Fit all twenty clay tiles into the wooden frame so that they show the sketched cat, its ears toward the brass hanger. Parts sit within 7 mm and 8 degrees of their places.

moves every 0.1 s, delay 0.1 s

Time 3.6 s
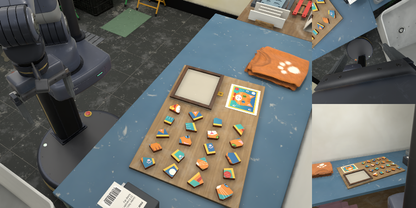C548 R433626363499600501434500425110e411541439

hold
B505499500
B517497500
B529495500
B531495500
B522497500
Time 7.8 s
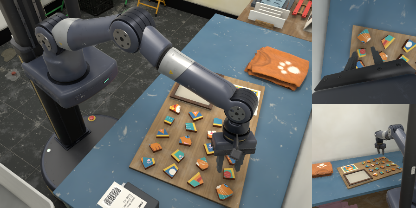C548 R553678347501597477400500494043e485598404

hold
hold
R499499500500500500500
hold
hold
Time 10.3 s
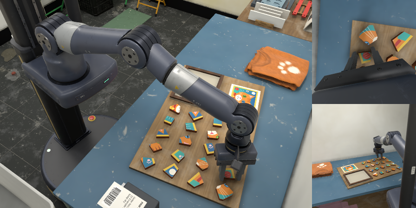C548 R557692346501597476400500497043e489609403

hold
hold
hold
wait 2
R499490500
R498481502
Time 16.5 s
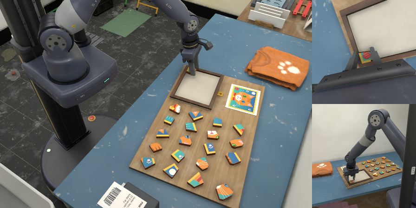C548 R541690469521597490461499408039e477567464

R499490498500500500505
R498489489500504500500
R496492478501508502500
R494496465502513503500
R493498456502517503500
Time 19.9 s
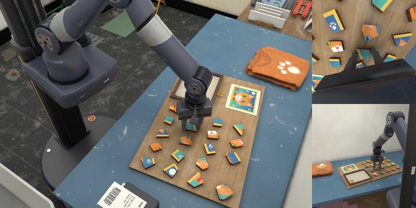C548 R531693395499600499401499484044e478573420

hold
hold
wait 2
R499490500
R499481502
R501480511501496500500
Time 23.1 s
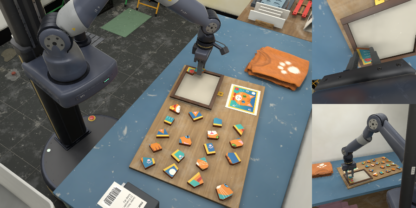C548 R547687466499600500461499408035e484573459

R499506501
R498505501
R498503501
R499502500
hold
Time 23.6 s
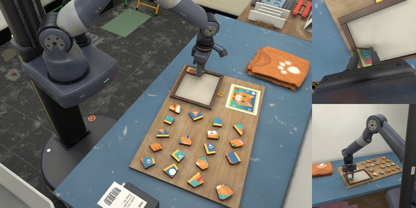C548 R547690466500600500460500408035e485574459

hold
hold
R499499500500500500510
R498499500500500500504
hold
R499499500
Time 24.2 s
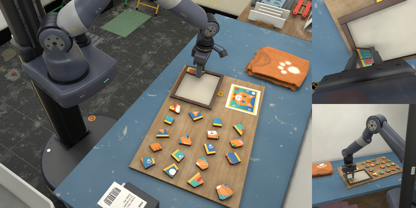C548 R547690466499600500460500408042e485574459

hold
hold
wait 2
R499494500
R498490498
R494489489500499500500
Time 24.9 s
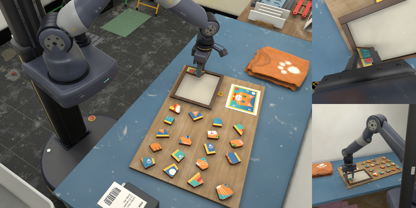C548 R547689467500600500460500408039e485574459

R488491478500498500500
R482494465500497500500
R477498456500497500508
R474499451500496500500
R474499451499496500500
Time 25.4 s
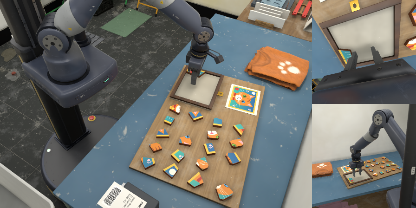C548 R539686452499600500464500407044e480568451

R474500450499496500500
R474500451500496500500
R474499451500496500500
R474499451499496500500
R474499451499497500500
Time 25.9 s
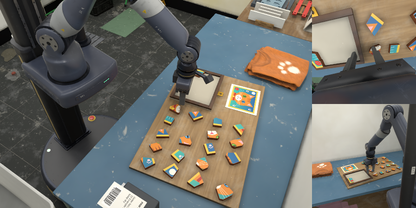C548 R526686426500600500471500404047e473563437

R474499451499497500500
R473499451499496500500
R474500451500496501500
R474500451500496501500
R474499451499496500500
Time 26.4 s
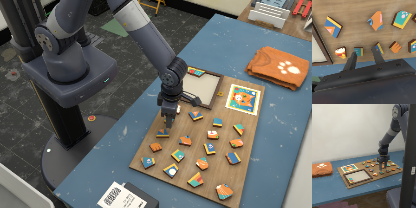C548 R511686396499600500479500402047e466561423

R474499452499496500500
R474500452499496500500
R474500452499496500500
R475500452499497500500
R480505462500497500500
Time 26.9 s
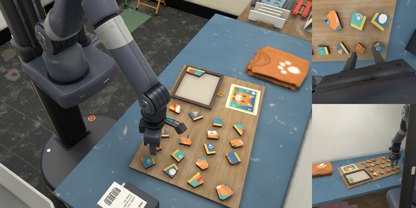C548 R497686369500600500487500401047e459563409

R485510473
R492507486499499501500
hold
hold
hold
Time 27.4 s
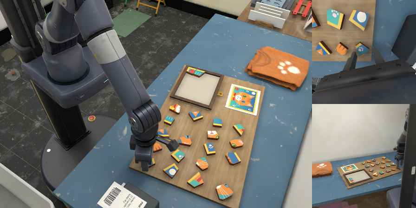C548 R492689360499600500489500401047e456566401

hold
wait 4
R499503501
R499506501
R499507501
R499506501
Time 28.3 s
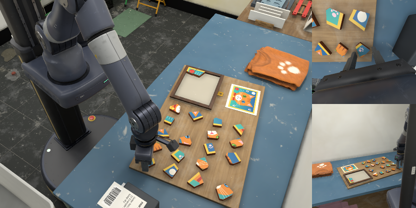C548 R492691360499600500489499401047e457567401

hold
hold
R500499500500500499488
hold
hold
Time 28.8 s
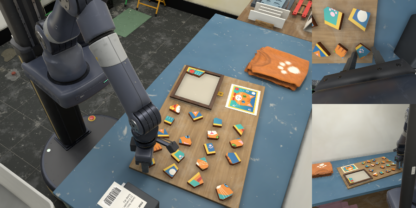C548 R492692360499600500489500401047e457568400

hold
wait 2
R499490501
R500481502
R505480510500498500500
R511485521500495500500
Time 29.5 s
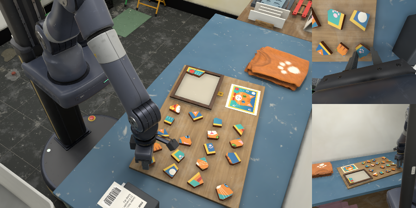C548 R492688360500600500489500401039e456566402

R519492533500492500500
R525497542500489500500
R527499547500488500500
R527499547501488500500
R527499547501488500500
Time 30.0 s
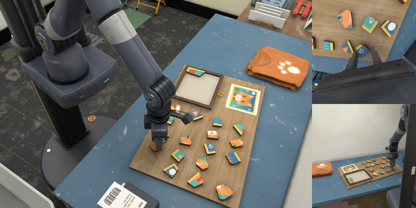C548 R503684378499600499505499400039e460561413

R527499546501488500500
R527499546500488500500
R527500546500489499500
R527500547501488499500
R526499547501488500500
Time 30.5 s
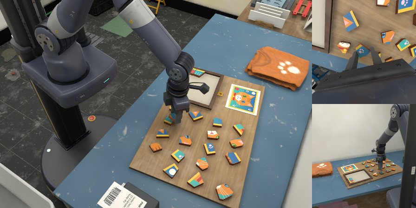C548 R518684404499600499528499404039e468561426

R527499546501488500500
R527499546501488500500
R527499546500488499500
R526499546500488499500
R527499547501488500500
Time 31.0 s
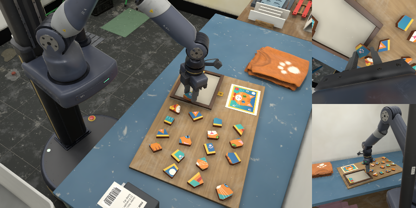C548 R532684427499600499547500412039e476565440

R526499545501489500500
R526499545500489499500
R526500544500488499500
R521503536501490500500
R515506526501493500500
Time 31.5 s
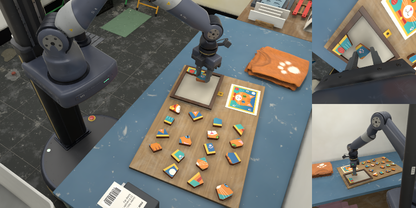C548 R548684454499600499567500426039e483572453

R507504513
hold
hold
hold
hold
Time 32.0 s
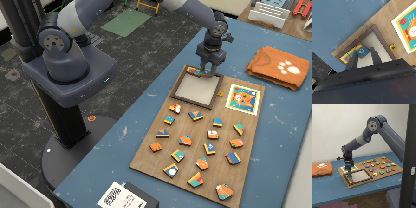C548 R553686462499600500571500430039e486576456

hold
hold
R498499499
hold
R499499499
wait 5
R499501500
R499503500
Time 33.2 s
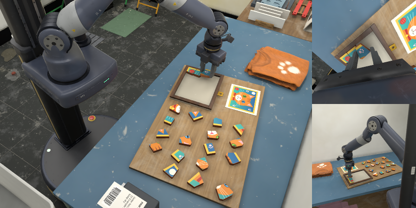C548 R553686461499600500571500430039e486576456

R499504500
R499505500
R498505501
R498504502
hold
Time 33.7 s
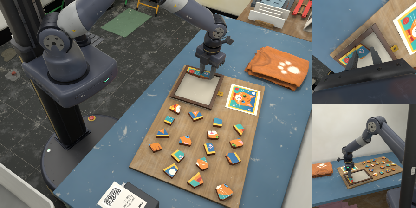C548 R553689461499600500571500430039e487577456

hold
R499499500
hold
R499499500500500500510
R499499500500500500504
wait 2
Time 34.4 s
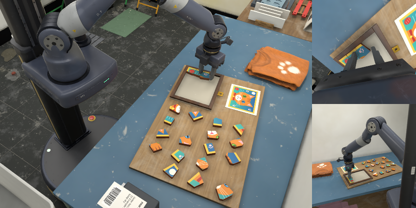C548 R552690462499600500571500430043e487577457

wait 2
R499494500
R498490498
R495490489
R491493477500501500500
R486496464500502500500
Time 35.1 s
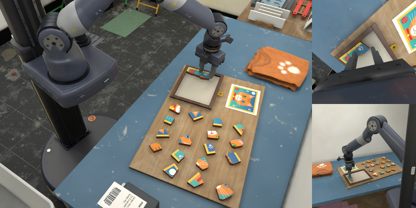C548 R552687460499600500571500430043e486575456

R481498455500503500503
R479499450500503500500
R480499450500503500500
R480500449499503500500
R480499449499503500500
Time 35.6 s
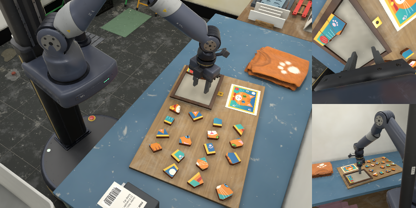C548 R544686439499600500568501427046e481570443

R479499450500503500500
R479499449500503500500
R480499449499503500500
R480499450499503500500
R479500450499503500500
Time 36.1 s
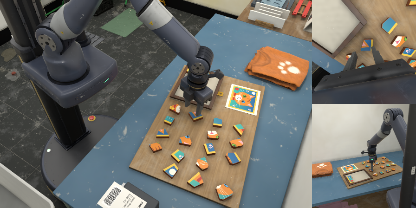C548 R532686409499600500564500423046e476568428

R479500449499503500500
R480499450500503500500
R480499450500503500500
R480499450499503500500
R479499450499503500500
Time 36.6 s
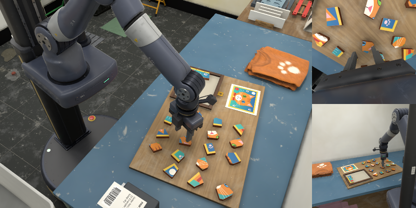C548 R522686381499600500559500419046e470569414

R479499449500504500500
R480500451500503500500
R484506460499502500500
R489510472499502500500
R494507487
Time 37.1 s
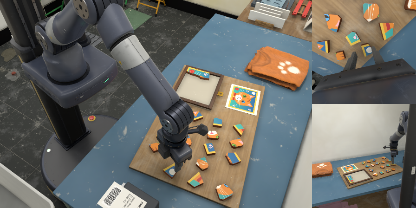C548 R512687355500600500555500416046e465574400

hold
hold
hold
R499499500
hold
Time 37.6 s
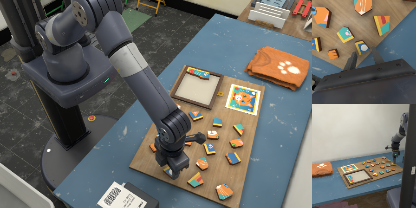C548 R510689352499600500554500416046e465576398

R499501500
R500505501
R500508501
R500506500
R499503500
hold
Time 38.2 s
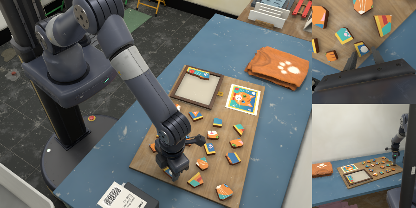C548 R511692351499600500554500416046e466578397

R499500501
hold
R499500500500500500488
hold
hold
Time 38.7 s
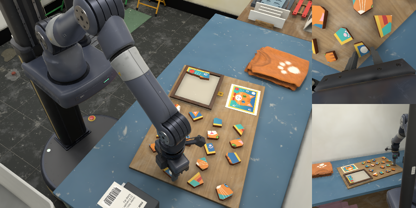C548 R511693351499600500554500416038e466578397

hold
R499499501
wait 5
R499499501
hold
hold
hold
R499490501
R500481502
R504480511500503500500
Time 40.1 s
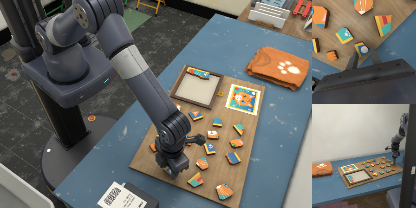C548 R511691352499600500554500416037e466577397

R509485522500506500500
R515491536500509500500
R519497546500511500500
R521499550500512500500
R521499550501513499500
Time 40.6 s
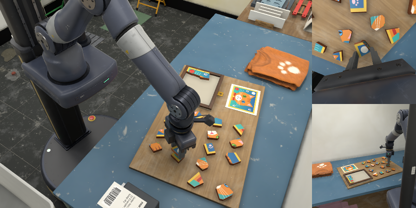C548 R518685369499600499540500408037e467571407

R521499549501513499500
R521499550501512500500
R521499551501512500500
R521499550500513499500
R521499549500513499500
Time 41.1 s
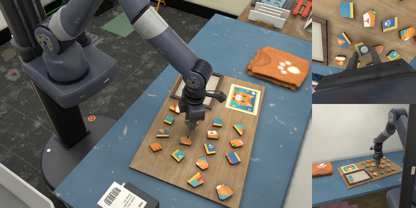C548 R530685397499600499517499401037e474568421

R520499549501513500500
R520499550501513500500
R521499550501512500500
R521499550501512500500
R521500550500513499500
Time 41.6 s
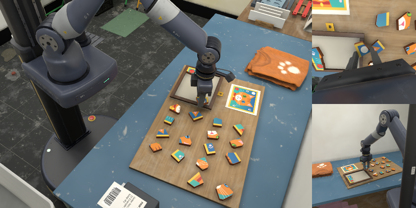C548 R542685424499600499493499400037e480570435

R521499549500513499500
R521499550501513500500
R520499549501513500500
R520500548501512499500
R516503539500510499500
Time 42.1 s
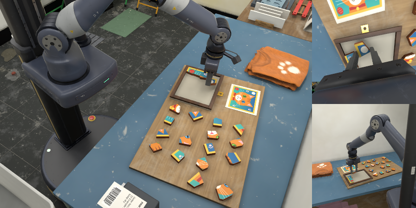C548 R553685448499600499470499404037e486575450

R511506527500507500500
R505504514
R501501504
hold
hold
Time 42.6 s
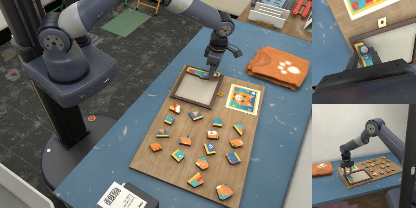C548 R558687461499600499460499408037e489580456

hold
hold
hold
hold
R499499499
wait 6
R498500500500501500500
R498501500
R499504500
R499506500
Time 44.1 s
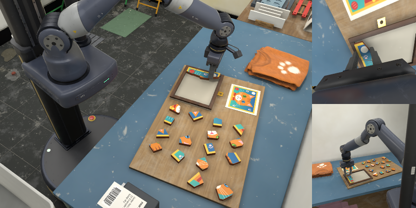C548 R558687461499600499460499408037e489580456

R500505500
R500503500
R500501500
hold
hold
R499499500500500500510
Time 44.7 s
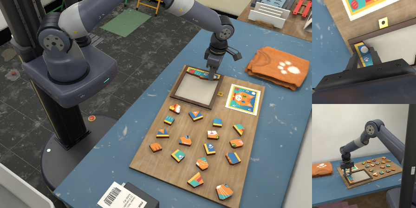C548 R559690461499600499460499408037e490582456

R499499500500500500504
hold
hold
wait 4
R499494500
R498490499500501499509
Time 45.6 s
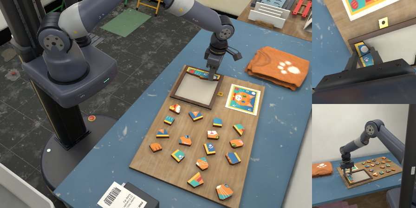C548 R559690461499600499460499408041e491582456

R492490491500503499500
R485493481500505500500
R477496470500509500500
R470499463500511500500
R467499458500512500500
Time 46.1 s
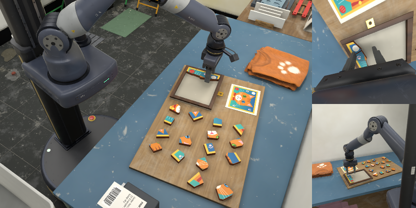C548 R553686454500600499452499412050e486576452

R468499459500512500500
R468499459500513500500
R468499459500513500500
R468499458500512500500
R468499458500512501500
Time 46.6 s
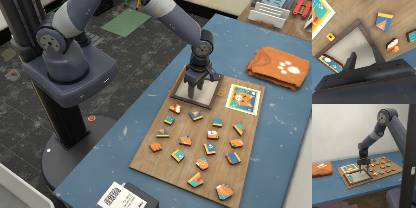C548 R536686431500600500433500426050e478566440

R468499458499512501500
R468499459499512500500
R468499459500512500500
R467500459500513500500
R467500458499513500500
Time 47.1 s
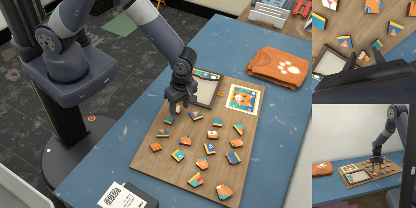C548 R519686408500600500418500443050e470562428

R468500460499512500500
R475505468500509500500
R482509477500507500500
R490507487
hold
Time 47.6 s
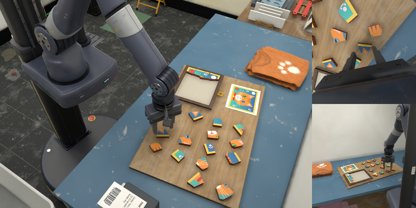C548 R505688390500600500409500459050e463561417

hold
hold
hold
hold
R500500501
hold
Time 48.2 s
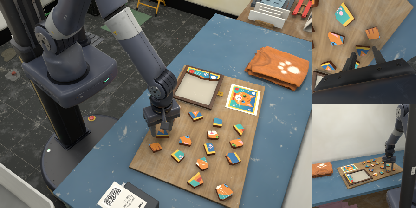C548 R504689388500600500408500461050e463562416

hold
hold
R499503500
R499506500
R500507500
R499505500
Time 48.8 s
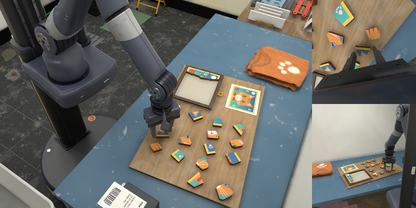C548 R504691389500600500408500461050e464563416

R499503500
hold
hold
R499499500500500500489
hold
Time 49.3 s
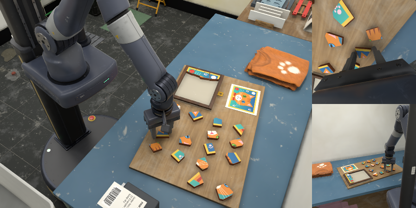C548 R504692389500600500408500461050e465564415

hold
hold
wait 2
R499490501
R500481502
R507480509500496500500
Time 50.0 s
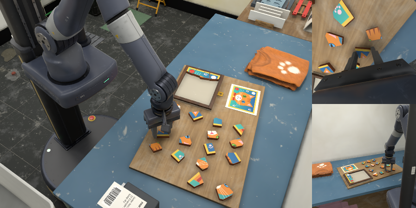C548 R504692389500600500408500461042e464563416

R515485518500491500500
R525492529500485500500
R532497537500480500500
R535499541500478500500
R536499542500478500500
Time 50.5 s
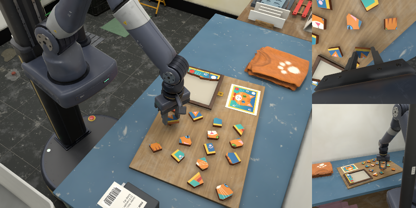C548 R515684400499600499418499443042e467561424

R536499541501479500500
R535499540501479500500
R535500540500479499500
R535500541500478499500
R535499541501478500500
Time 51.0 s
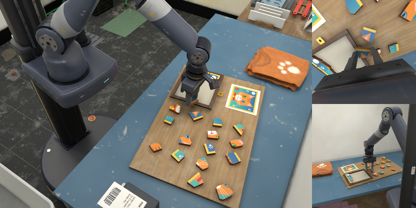C548 R535684423499600499448499415042e477566436

R535499541501479500500
R536499541500479499500
R534500538500479499500
R527503532501483500500
R519506523501488500500
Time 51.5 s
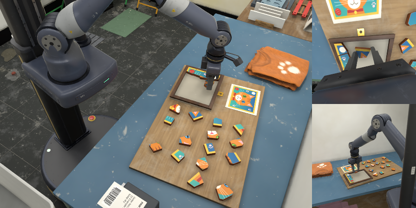C548 R554685445499600499486499401042e487576448

R510504512500494499500
R502500503500498499500
hold
hold
hold
